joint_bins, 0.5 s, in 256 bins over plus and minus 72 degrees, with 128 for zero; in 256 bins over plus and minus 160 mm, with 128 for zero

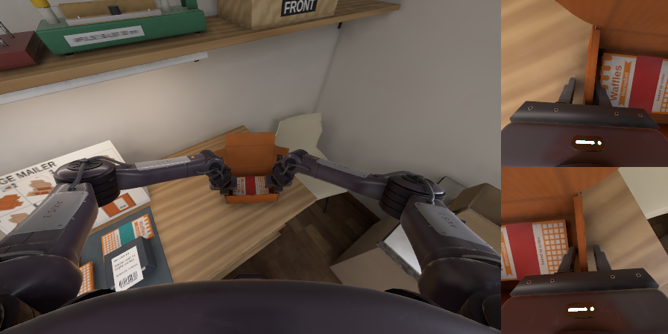R joints 60 30 -86 79 -55 -36 123, 559 -116 20, 34 1 -94, 5 -100 1, 35. L joints 69 28 -100 82 -54 -32 141, 547 114 20, 34 3 -94, 6 -100 -1, 35. Torso joints 803. Base. Head 0 52. Camera 133 0 707, 62 0 -79, 0 -100 0

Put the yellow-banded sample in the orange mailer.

128 130 128 129 129 129 127 81 128 130 128 129 128 128 127 81 128 128 128 128 128 128
